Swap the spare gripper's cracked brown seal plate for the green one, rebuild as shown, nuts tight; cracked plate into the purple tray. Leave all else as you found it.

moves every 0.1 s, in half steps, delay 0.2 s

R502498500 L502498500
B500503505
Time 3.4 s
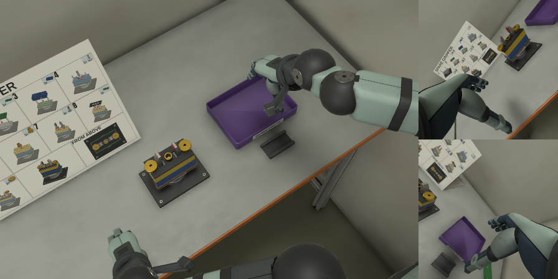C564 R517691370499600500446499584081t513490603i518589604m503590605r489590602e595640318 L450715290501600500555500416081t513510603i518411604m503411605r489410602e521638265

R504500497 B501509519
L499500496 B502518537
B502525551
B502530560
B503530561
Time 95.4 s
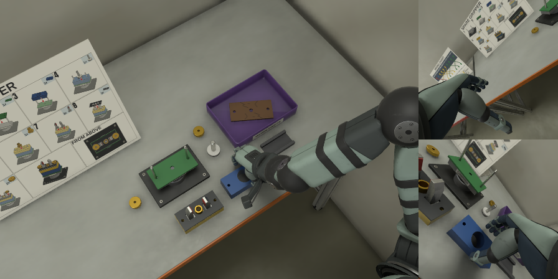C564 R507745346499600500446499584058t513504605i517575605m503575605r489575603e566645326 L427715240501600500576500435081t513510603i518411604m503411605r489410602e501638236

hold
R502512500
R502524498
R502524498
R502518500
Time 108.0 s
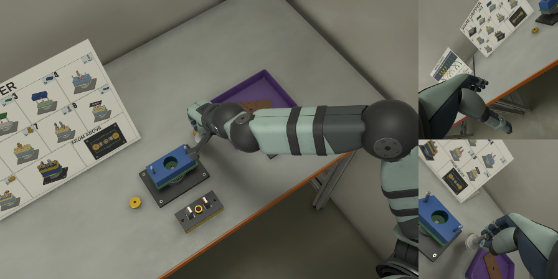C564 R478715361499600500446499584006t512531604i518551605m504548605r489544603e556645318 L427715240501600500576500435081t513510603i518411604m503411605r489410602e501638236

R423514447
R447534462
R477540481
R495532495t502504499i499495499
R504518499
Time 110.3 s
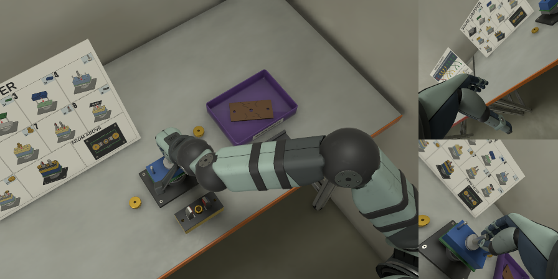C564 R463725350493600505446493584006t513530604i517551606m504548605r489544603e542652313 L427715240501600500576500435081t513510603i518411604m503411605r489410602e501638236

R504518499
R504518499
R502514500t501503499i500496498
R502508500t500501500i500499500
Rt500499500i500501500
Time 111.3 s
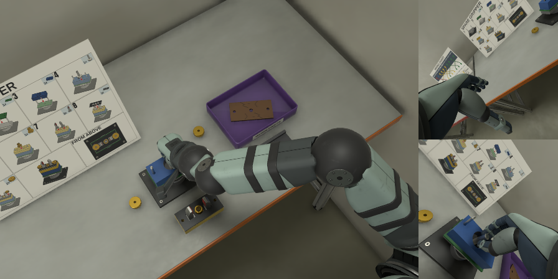C564 R463731350494600505446493584010t512529604i517552606m504549605r489546603e541654314 L427715240501600500576500435081t513510603i518411604m503411605r489410602e501638236

Ri500503500r500509500
Ri500501500m500503501
hold
hold
R504480499t500497500i500502500m500503500r500503500
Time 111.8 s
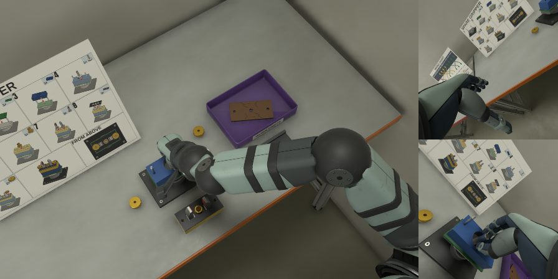C564 R463731350494600505446493584019t512524604i518556606m504555605r489555603e541654314 L427715240501600500576500435081t513510603i518411604m503411605r489410602e501638236

R504462497t500493500i500506500m500506500r500506500
R509450491t500490500i500509500m500509500r500509500
R515448479t500489500i500510500m500511500r500510500
R525460464498498498500t500489500i500511500m500511500r500511500e525476492
R533478452496498499500t500489500i500510500m500510500r500510500
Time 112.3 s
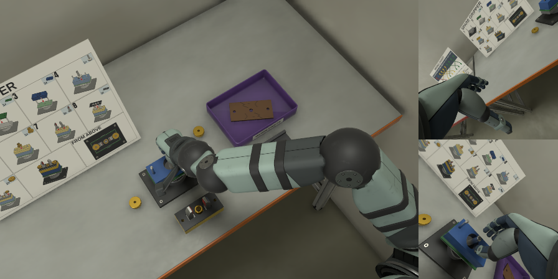C564 R464722347493600505446492584037t512515604i518564606m504564605r489565603e544649311 L427715240501600500576500435081t513510603i518411604m503411605r489410602e501638236

R537496450494498499500
R537510450
R533524450496498499500
R529536455496498499500
R528540459496500499500
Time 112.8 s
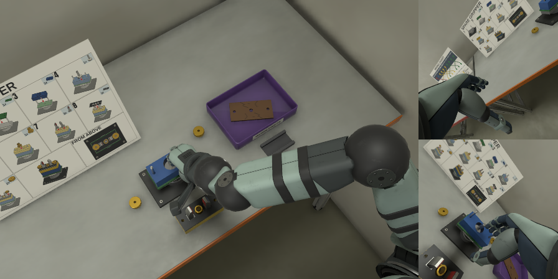C564 R473722334494600501444496583058t512504604i518574606m503574605r489574603e551644310 L427715240501600500576500435081t513510603i518411604m503411605r489410602e501638236

R528542459496500501500
R524540470496498501500
R515534481
R507520491
R504506497
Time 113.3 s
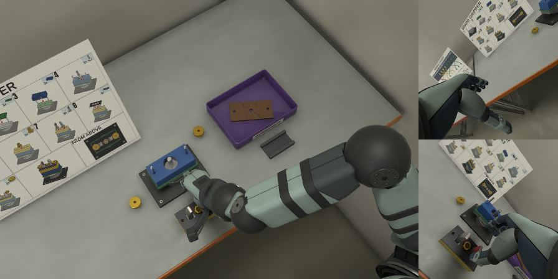C564 R478733325495600498443499582058t512504604i518574606m503574605r489574603e550644310 L427715240501600500576500435081t513510603i518411604m503411605r489410602e501638236

hold
hold
hold
R502510500
R502524500
R504544499
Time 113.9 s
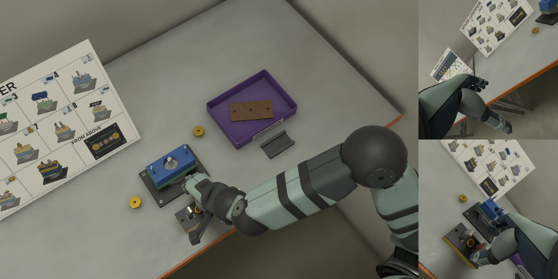C564 R479735325495600498443499582058t512504604i518574606m503574605r489574603e550645310 L427715240501600500576500435081t513510603i518411604m503411605r489410602e501638236

R504558499
R504558499
R504548499
R504534499
R504522499
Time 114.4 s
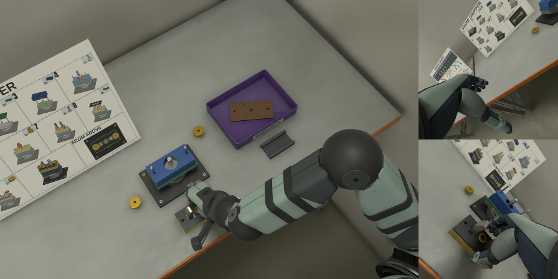C564 R479749325495600497443499582058t512504604i518574606m503574605r489574603e542651312 L426715240501600500576500435081t513510603i518411604m503411605r489410602e501638236

R504512499
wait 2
Rt500502500m500498500r500499500
Rt500506500i500497500m500495500r500496500
Rt500509500i500494500m500492500r500492500
Rt500511500i500491500m500490500r500490500
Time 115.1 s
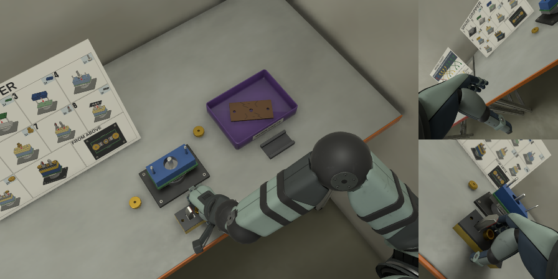C564 R479752324495600498443499582056t512505604i518574606m503573605r489574603e540653312 L427715240501600500576500435081t513510603i518411604m503411605r489410602e501638236

Rt501500500i500502500m500500499r500496500
Rt501513499i500497500m500498499
Rt502527494i500489498m500494498r501497499
Rt503535490i499482497m500490498r501495499
hold
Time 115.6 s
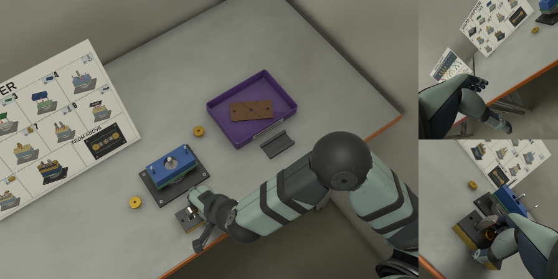C564 R479752324495600498443499582046t513511605i518570606m503570605r489568603e541653312 L427715240501600500576500435081t513510603i518411604m503411605r489410602e501638236

Rt502535488i500480496m500486497
hold
Rr500494499
hold
R502496500
R500482502
R499464504
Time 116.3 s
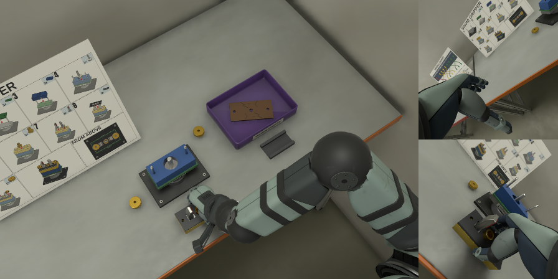C564 R479752325495600497443499582044t513512604i518569605m503569605r489568602e541653312 L427715240501600500576500435081t513510603i518411604m503411605r489410602e501638236

R492434513
R487408522
R479400536500498500500
R473404547
R468412556500498500500
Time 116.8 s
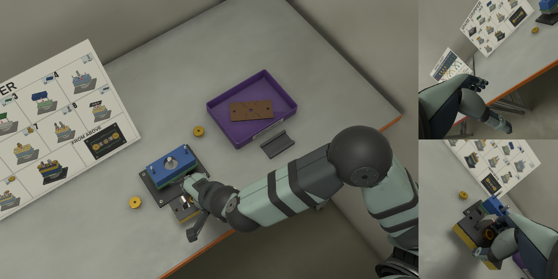C564 R475734330495600498443499582044t513512604i518569605m503568605r489568602e549646312 L427715240501600500576500435081t513510603i518411604m503411605r489410602e501638236

R463414561
R460424565500498502500
R461442563500496502500
R473482547
R484514529
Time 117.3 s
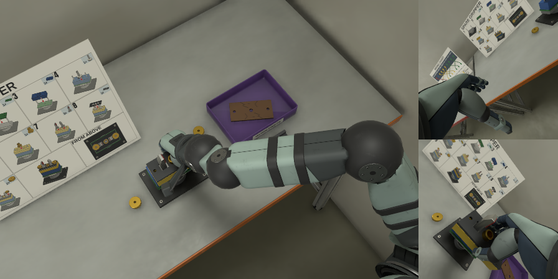C564 R465715346495600497441500581044t513512604i518569605m503568605r489568602e549647313 L426715240501600500576500435081t513510603i518411604m503411605r489410602e501638236

R494522511t501535489
R500510502
R504504497
R506504499
R504500499
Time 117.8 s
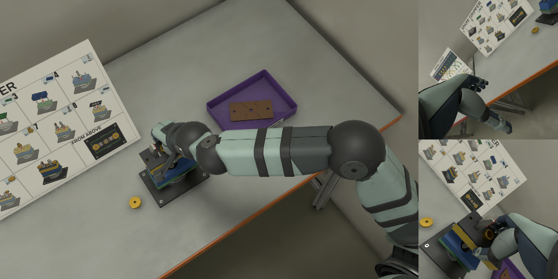C564 R462719350495600497441500581044t513512604i518569605m503568605r489568602e546650315 L427715240501600500576500435081t513510603i518411604m503411605r489410602e501638236

hold
Rt500536488m501487497
hold
hold
hold
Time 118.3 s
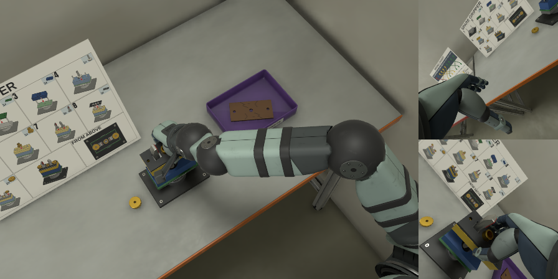C564 R462720350495600497441499581044t512512604i518569605m503568605r489568602e545651315 L426715240501600500576500435081t513510603i518411604m503411605r489410602e501638236

hold
R504500499498500502500
R506504499499500504500
R506508499499500504500
R504508499
R504510499
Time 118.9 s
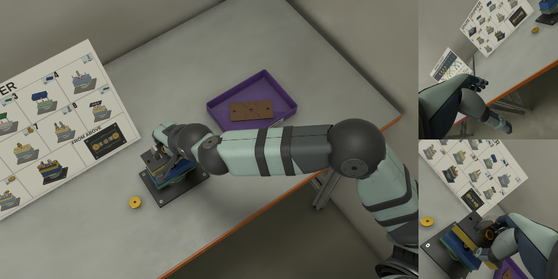C564 R463721350493600496441499581044t511512604i518569605m503569605r489568602e546651317 L426715240501600500576500435081t513510603i518411604m503411605r489410602e501638236

R504510499
R504502499
hold
hold
hold
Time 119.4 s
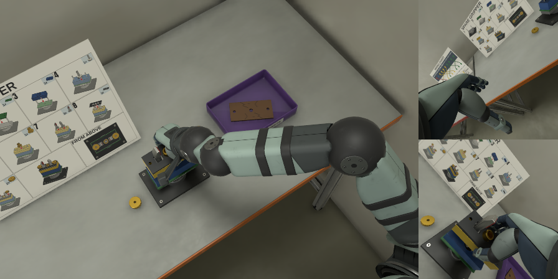C564 R463723350493600496441499581044t512512604i518569605m503568605r489568602e546651317 L427715240501600500576500435081t513510603i518411604m503411605r489410602e501638236

R504502499
hold
Rt503536488i499481497
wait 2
R502502502
hold
R500502500
R500502498
R501502496
R503502495
R506502497
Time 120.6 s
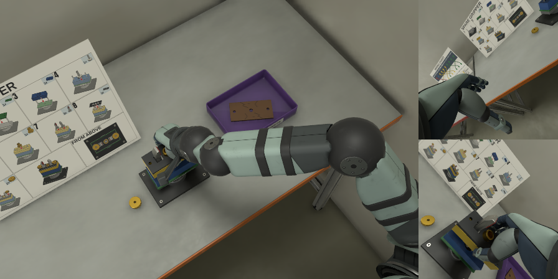C564 R463723350493600496441499581044t512512604i517569605m503569605r489568602e546651317 L427715240501600500576500435081t513510603i518411604m503411605r489410602e501638236

R508502499
R506502501
hold
hold
R502490500
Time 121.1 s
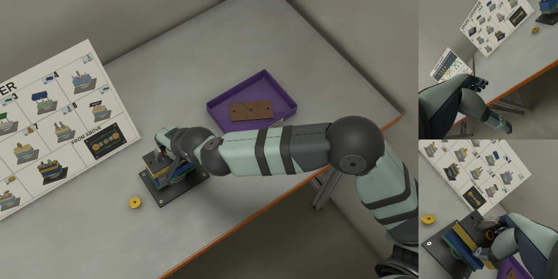C564 R463725350493600496441499580044t513512604i517569605m503569605r489568602e546652318 L426715240501600500576499435081t513510603i518411604m503411605r489410602e501638236

hold
hold
hold
R502500498
R504508497
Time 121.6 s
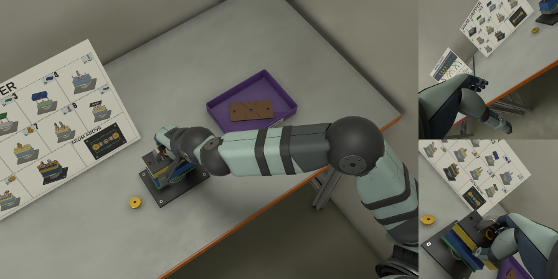C564 R463724350493600496441499581044t513512604i517569605m503569605r489568602e546652317 L427715240501600500576500435081t513510603i518411604m503411605r489410602e501638236

R504514497
R504516499
R504516499
R504514499t501528493i500485498m501490498r500496500
R504506499t500510499i500495500m500497500r500499500
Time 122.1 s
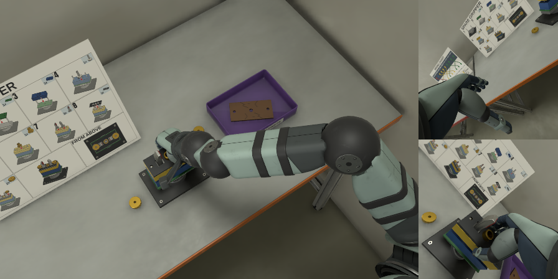C564 R463729350493600496441499581044t513512604i517569605m503569605r489568602e545653319 L426715240501600500576500435081t513510603i518411604m503411605r489410602e501638236

Rt500499500i500501500m500501500r500501500
hold
Ri500501500m500501500r500501500
Rt500500499r500501500
Rt500498500i500503500m500503500r500503500
Rt500493500i500507500m500506500r500506500
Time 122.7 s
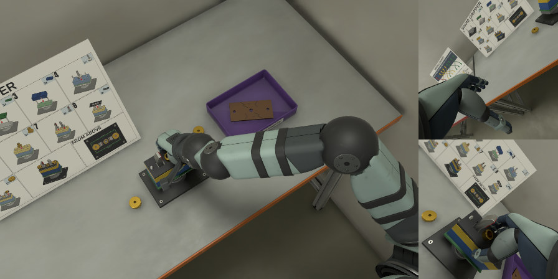C564 R463730350493600496441499581049t513510604i517572606m503571606r489570602e544654319 L427715240501600500576500435081t513510603i518411604m503411605r489410602e501638236

Rt500492500i500507500m500507500r500507500
Rt500495500i500504500m500504500r500504500
Rt500499500i500500499m500500499r501500500
Rt500501500i500498500m500498500
Ri500497500m500498500r500499500
hold
Ri500498500
R502496500t500503500m500498500r500498500
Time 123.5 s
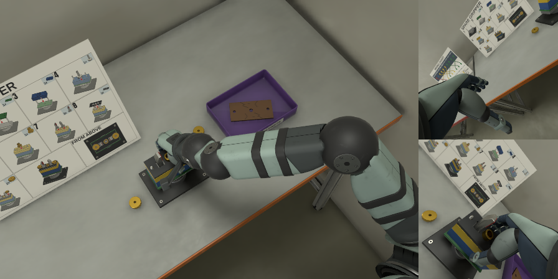C564 R463730350493600496441499581059t513503604i517575605m503575605r489575602e544654319 L427715240501600500576500435081t513510603i518411604m503411605r489410602e501638236

R502484500t500506500i500496500m500495500r500495500
R502464500t500506500i500495500m500495500r500495500
R500436498500498500500t500505500i500495500m500495500r500495500
R495418495500496500500t500505500i500495500m500495500r500495500
R479424481502486500500t500501500i500499500m500499500
R460448466504472497500t500509499i500495499m500498499
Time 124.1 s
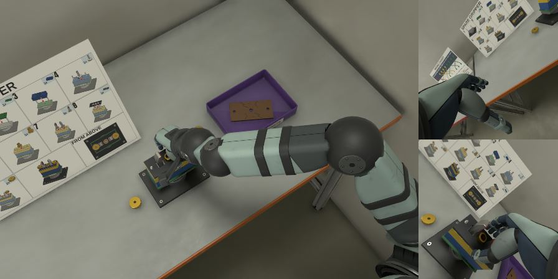C564 R462720350493600496440499580047t513510604i517570605m503569605r489569602e547650316 L427715240501600500576500435081t513510603i518411604m503411605r489410602e501638236

R449482458503466495500t500501500i500499500m500498500
R446510456504466497500t500507500i500496500m500497500
R446546456504466497500t500498500i500500501m500499500
R448576456504464497500
R460592466502470500500i500501500
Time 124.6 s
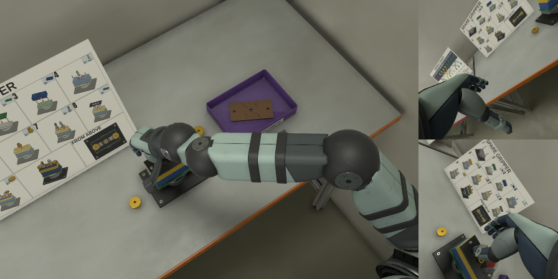C564 R450714340497600498421499561036t513516604i517565605m503565605r489567602e539654311 L426715240501600500576500435081t513510603i518411604m503411605r489410602e501638236

R472598474502478500500
R478598477502484500500
R481592481502486500500
R488568488500490500500
R495542493
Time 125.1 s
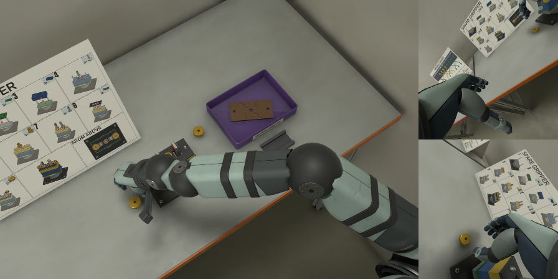C564 R440740332499600500409499541040t513514604i517566605m503566605r489567602e529668313 L427715240501600500576500435081t513510603i518411604m503411605r489410602e501638236

R499518496500498502500
R504504497
hold
hold
R502498502
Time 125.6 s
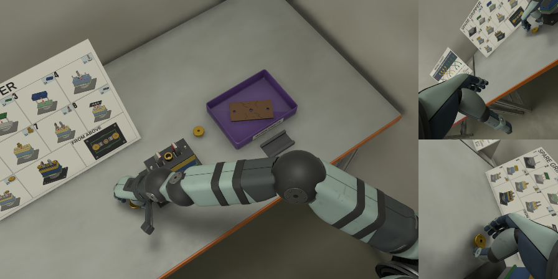C564 R438748330499600500407499538040t513513604i517566605m503566605r489567602e527672313 L427715240501600500576500435081t513510603i518411604m503411605r489410602e501638236

hold
hold
hold
R502506502
R502514502
R502520500
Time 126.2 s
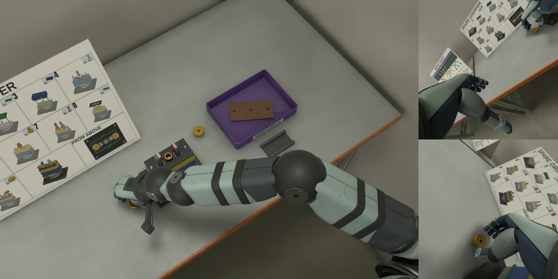C564 R438749331499600500407499538040t513513604i517566605m503566605r489567602e527672313 L427715240501600500576500435081t513510603i518411604m503411605r489410602e501638236

R504518499
R504510499
hold
hold
Rt500501500i500498500m500499500r500498500
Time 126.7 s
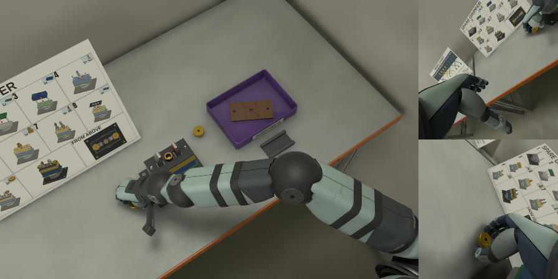C564 R438753331499600500407499538040t513513604i517566605m503566605r489566602e526674314 L427715240501600500576500435081t513510603i518411604m503411605r489410602e501638236

Rt500505500i500495500m500495500r500495500
Rt500508500i500492500m500492500r500492500
Rt500509500i500495500r500495500
Rt500503500i500495500m500495500r500495500
Rt500498500m499500500r500495500
Rt500502499m500499499r500495500
Rt501508498i500497499m500498499
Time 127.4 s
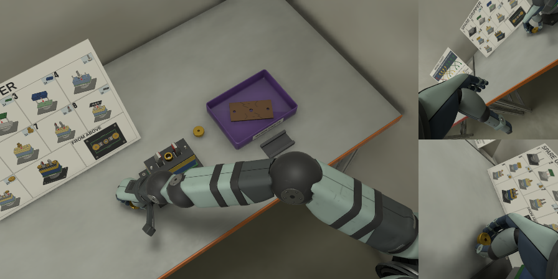C564 R438753331499600500407499538026t513520604i517558606m503559605r489558602e526674314 L427715240501600500576500435081t513510603i518411604m503411605r489410602e501638236

Rt501508499r500498500
Rt500505499i500498499m500499500
Rt500505499i500497499
hold
Rt500506499i500496499m500497499r500499500
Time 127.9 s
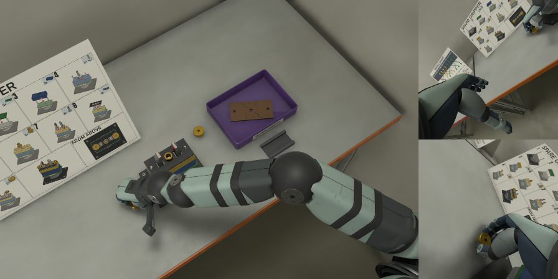C564 R438753331499600500407499538024t513521604i517558605m503559605r489553602e526674314 L427715240501600500576500435081t513510603i518411604m503411605r489410602e501638236

R502496502
R504480501
R507458503e511484506
R511426508500498500500
R518400513t500507499i500496500
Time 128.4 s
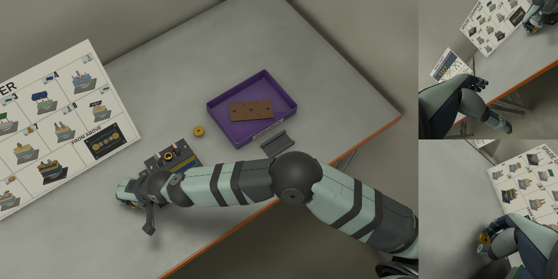C564 R438750331499600500407499538024t513521604i518557605m503558605r489553602e527672314 L426715240501600500576500435081t513510603i518411604m503411605r489410602e501638236

R523384517500496500500t501508498i500495499m501496499
R527386520500494500500t501509498i500494499
R540398532500494500500
R551424542500492500500t501510498i499494499m500495499r500499500
R547472539500492500500
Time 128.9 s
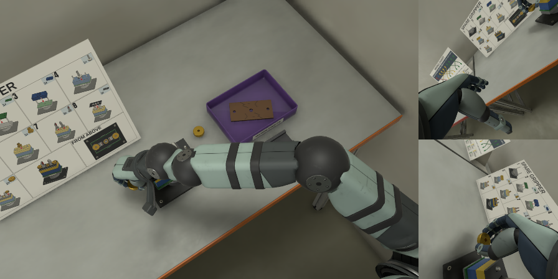C564 R444722335499600500406499534023t513522604i518557605m504558605r489553602e538657315 L427715240501600500576500435081t513510603i518411604m503411605r489410602e501638236

R533516527500494500500
R518526513
R507516503
R502508498t500507499i500496499m500497499
R504508497
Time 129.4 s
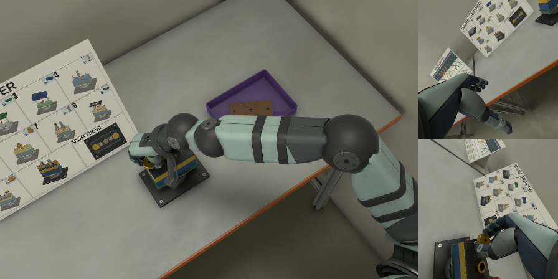C564 R452720343499600500404499530023t513522604i517557606m503558605r489552602e545654320 L427715240501600500576500435081t513510603i518411604m503411605r489410602e501638236

R504504499
hold
hold
hold
hold
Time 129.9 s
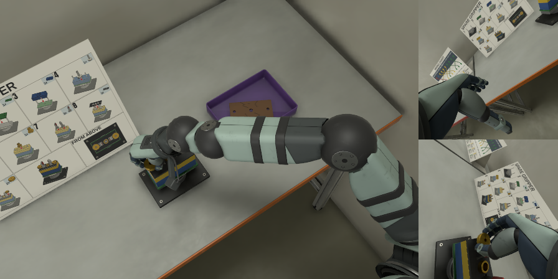C564 R452721343499600500404499530024t513521605i517557606m503558605r489552602e544655320 L427715240501600500576500435081t513510603i518411604m503411605r489410602e501638236

hold
hold
R502502500
R500504500
R500506500
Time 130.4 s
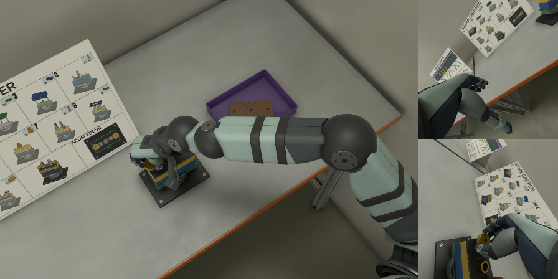C564 R452722343499600500405499530024t513521605i517557606m503558605r489552602e544655321 L427715240501600500576500435081t513510603i518411604m503411605r489410602e501638236

R502506500
R504506499
R504508499
R504508499498504498500t500509498i500495499
R504506501498510498500m500496499
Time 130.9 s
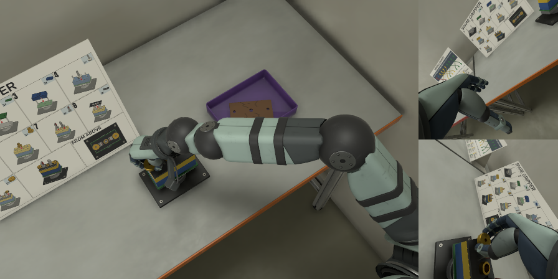C564 R452723343498600501405498530023t513521605i517557605m503558605r489552602e544655321 L427715240501600500576500435081t513510603i518411604m503411605r489410602e501638236

R502504502500522500500t500510497i500494498
R502504500500534500500
R502504500500540500500
R502504500500540500500i500495499m501495499
R504504499500524498500
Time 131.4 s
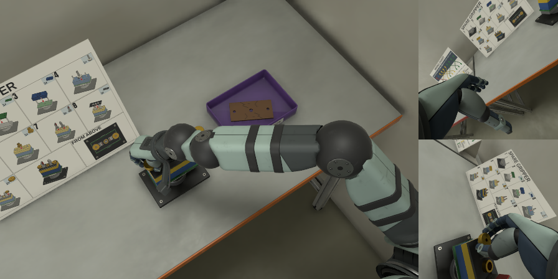C564 R451723343498600500414499551023t512522604i518556605m503558605r489552602e541655316 L427715240501600500576500435081t513510603i518411604m503411605r489410602e501638236

hold
R504504501500502500500
hold
hold
R504498499500498498500t503510498
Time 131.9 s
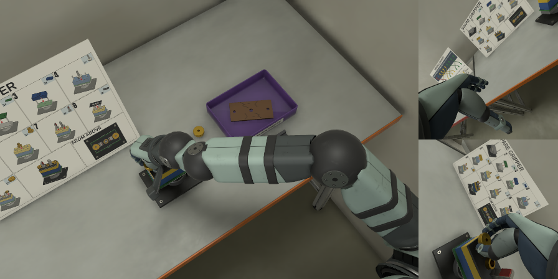C564 R451723343499600500420499560023t512522604i518556605m504558605r489552602e539655314 L427715240501600500576500435081t513510603i518411604m503411605r489410602e501638236

R504492499500494498500
R504492499500484500500
R506492499500472502500t500506499i499496500m500496499
R508494497500466502500i499496499
R506496499500466500500
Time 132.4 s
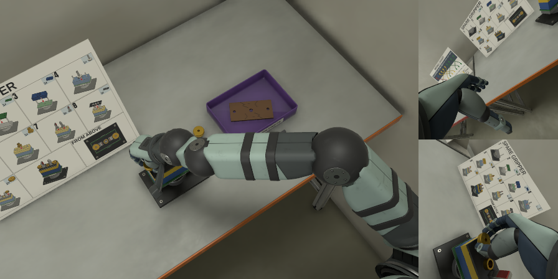C564 R452722343499600500413499550023t514522604i518557605m504558606r489552602e541655316 L426715240501600500576500435081t513510603i518411604m503411605r489410602e501638236

R504498499498472500500
R504498497498480500500
hold
hold
hold
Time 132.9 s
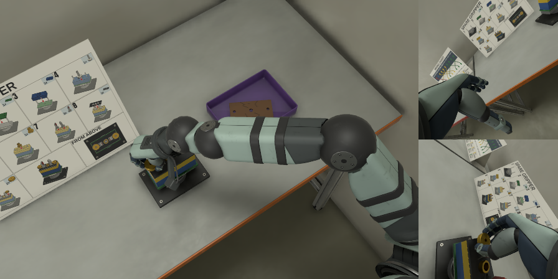C564 R452722343499600500404499530024t514521604i517556605m504557606r489552602e544655320 L427715240501600500576500435081t513510603i518411604m503411605r489410602e501638236

hold
hold
R502500500502500502500
R502500500505500503500
R504500499505500505500
R504500499505500505500
